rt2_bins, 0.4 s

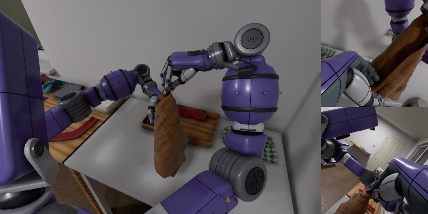R 450 -153 1222, -13 45 -88, -22 85 47, 0, tips 13 49 124, 25 49 125, 3 46 125, -10 44 55. L 495 -98 1045, -80 -18 -57, -21 98 0, 31, tips 15 -24 125, 23 -70 125, 6 -70 125, -10 -40 66. Base. Camera 85 -304 1468, 71 34 -61, 41 -91 -3

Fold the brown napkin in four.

0 128 128 128 128 128 128 254 128 128 128 128 128 128 128 128 128 128 128 128 131 122 126 128 128 128 171 128 128 128 128 128 128 128 128 128 128 128 128 128 128 128
